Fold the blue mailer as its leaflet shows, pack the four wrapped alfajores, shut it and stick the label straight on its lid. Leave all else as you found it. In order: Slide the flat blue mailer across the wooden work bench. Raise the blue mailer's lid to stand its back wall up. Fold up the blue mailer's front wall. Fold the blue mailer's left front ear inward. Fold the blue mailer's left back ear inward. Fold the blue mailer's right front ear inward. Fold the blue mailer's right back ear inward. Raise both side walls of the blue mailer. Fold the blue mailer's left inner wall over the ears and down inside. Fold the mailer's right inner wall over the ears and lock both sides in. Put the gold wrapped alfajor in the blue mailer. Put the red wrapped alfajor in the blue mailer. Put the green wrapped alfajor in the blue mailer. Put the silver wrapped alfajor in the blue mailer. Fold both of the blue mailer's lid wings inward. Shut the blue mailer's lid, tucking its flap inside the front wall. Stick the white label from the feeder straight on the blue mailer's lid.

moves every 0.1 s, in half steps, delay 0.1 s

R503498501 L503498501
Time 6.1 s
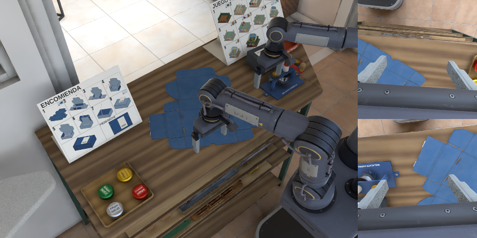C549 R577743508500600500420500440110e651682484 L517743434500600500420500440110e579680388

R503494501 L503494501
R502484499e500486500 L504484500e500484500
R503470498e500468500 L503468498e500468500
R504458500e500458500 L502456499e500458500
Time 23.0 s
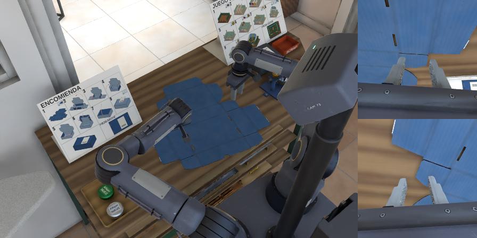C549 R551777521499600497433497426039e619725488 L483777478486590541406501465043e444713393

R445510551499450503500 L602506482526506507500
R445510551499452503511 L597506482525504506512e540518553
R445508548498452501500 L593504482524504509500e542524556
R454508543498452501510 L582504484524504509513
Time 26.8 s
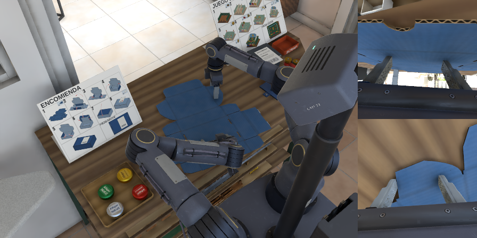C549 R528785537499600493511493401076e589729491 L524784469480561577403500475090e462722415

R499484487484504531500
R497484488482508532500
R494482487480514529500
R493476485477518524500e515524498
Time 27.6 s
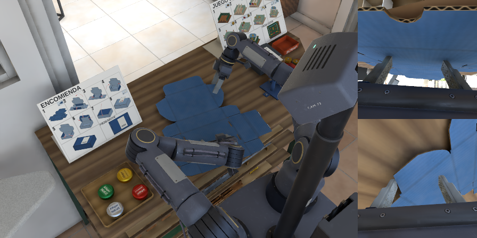C549 R528776533461588472499469405076e601735491 L524784469480561577403500475090e462722415

R503452475497494502500
R506456475496492500500
R504472483
R501490490498498501500
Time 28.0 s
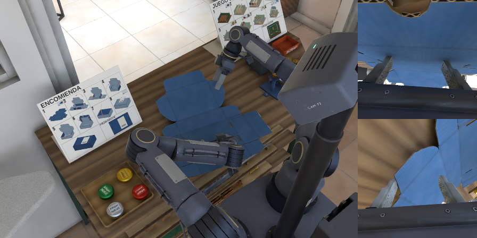C549 R529767530461587469502467405075e604731491 L524784469480561577403500475090e462722415

hold
hold
R504476476498496501500
R511454458498494501500e525490499
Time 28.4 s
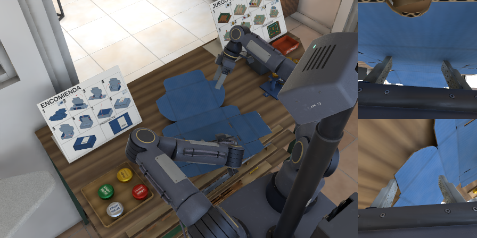C549 R529767529461587469503467406076e604731491 L524784469480561577403500475090e462722415

R518442449499492503500e533490496
R520438445502488503500
R525438438506484501500e545464489
R529442430507482503500e553456483
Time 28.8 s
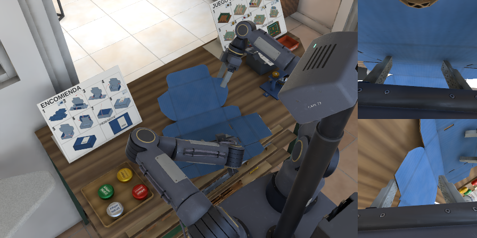C549 R533754519461586468510469405075e612728490 L524784469480561577403500475090e462722415

R533452421509482504500e558464480
R537460416514482503500e563482477
R539470412515482505500e566492473
R542482405515482505500e565494469
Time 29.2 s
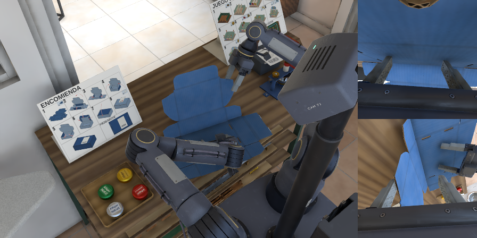C549 R540745504463588471521477405075e625720485 L524784469480561577403500475090e462722415

R544494404517480504500e568504465
R544506404518480506500e564510463
R542520408516480507500e563520461
R539530412513482506500e558530461
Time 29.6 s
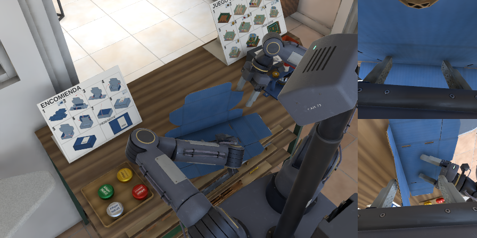C549 R551744482463590479537493407075e641720477 L524784469480561577403500475090e462722415

R535540420513482506500e552540463
R533546428513484506500e545544463
R528548438509486504500e535542466
R519540455506490501500e525532475
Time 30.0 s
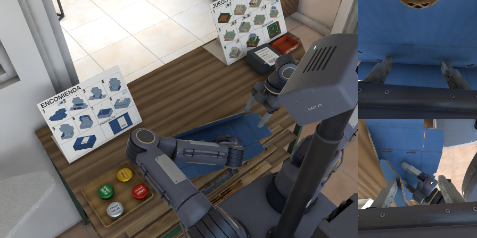C549 R559754465461590484548505413075e653728469 L524784469480561577403500475090e462722415

R501504494500498500500e503506498
R483468529493506497500e479474523 Le500504500
R469448557489514493500e460454539
R463444573486518492500e449452543
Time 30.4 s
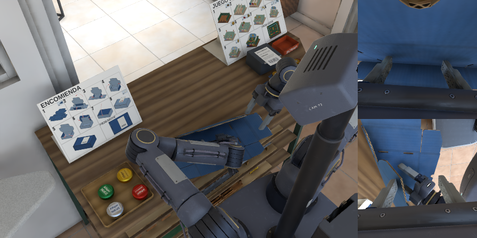C549 R558752467461591483548503412075e654729468 L524784469480561577403500475090e462722415

R458452585483518492500e441464546
R456464588481518493500
R456480588482520494500
R460492579485518495500
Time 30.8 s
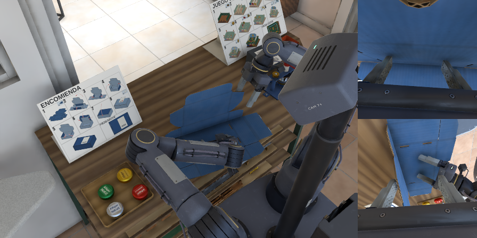C549 R549743486464590475535489407075e641720477 L524784469480561577403500475090e462722415

R475496551e462500522
R491498515499504498500
hold
hold
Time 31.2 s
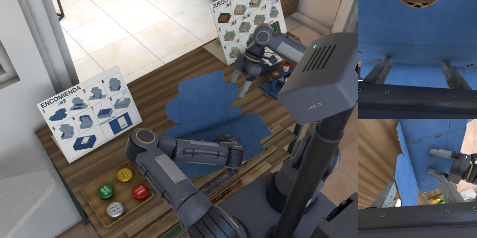C549 R545743495464589473528483406075e633719482 L524784469480561577403500475090e462722415

hold
hold
R503502520
R511506540
R530504545
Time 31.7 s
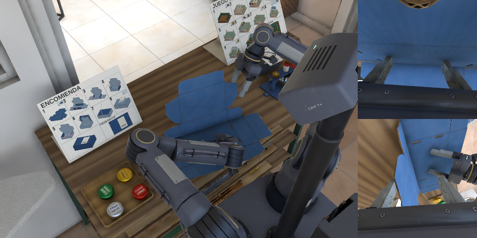C549 R545743497464589473528483406075e632719482 L524784469480561577403500475090e462722415

R545504535e522490486 L500506496496498498500
R544506499503500501500e539482476 L502502492489498493500
R534510460506498501500 L502494487480500487487
R529520430507496500500 L503484482477500481500
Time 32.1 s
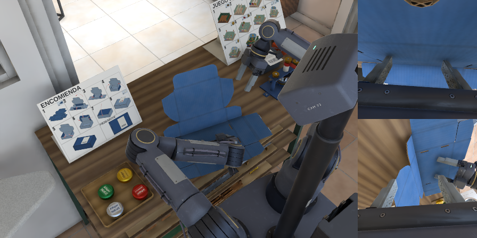C549 R553745503464589473528483406075e637717479 L524784468481564575403501474090e462722415

R525532416506496499491 L506476475478500480474
R494546426504498500500e527522483 L508478460479500482500
R459558441506498501475e494530509 L508482445478500483465
R433562457506496501500e466528528 L506492442479500485500
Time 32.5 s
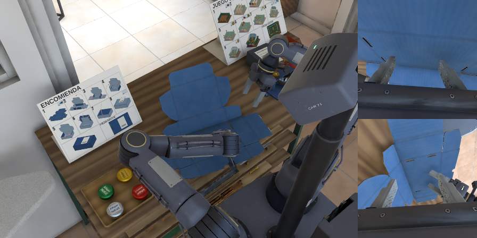C549 R556752488464590477530488405074e647719473 L525781463490577563404509473072e457718409

R426562468506496499475e452524537 L505500440479500485481
R421566471506498499500 L505504436478500483500
R422562473506498501483 L504502439479498485488e473514475
R428560474506496501500 L504502439479498485500
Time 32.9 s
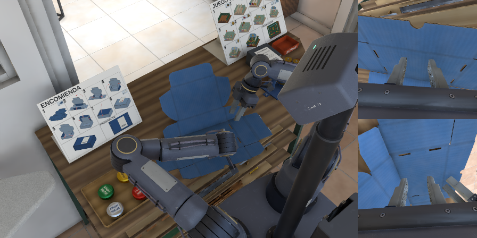C549 R541767480465592480533492406035e637725480 L527780450500587549406517471038e451717404

R432558478506496501486 L506504437478500483487
R447546486507498500500e450524522 L504506439478500483500
R461536491507498500495 L504510441479500485487
R472526494507498500500 L503524456483500487500
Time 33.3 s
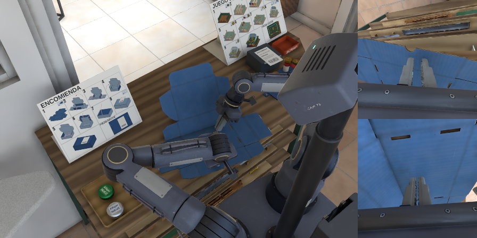C549 R528778476465592482535495406003e625730486 L528781438510593536408522468013e446720398

R481518495506498501500 L502536473488500491500
R491518496 L500538488
R497518499 L501530497499500498500e496532498
R500514500 L500522500e499526498
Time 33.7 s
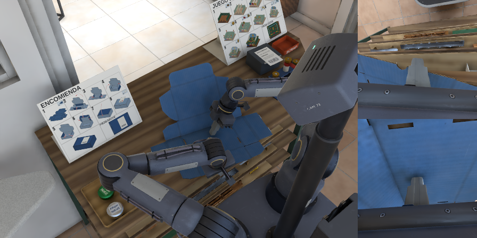C549 R522784475465593486537499407000e620732488 L528787430517595526410526465000e443726395

R502510499 L498516501
R501510497 L498508501
L500502500
hold
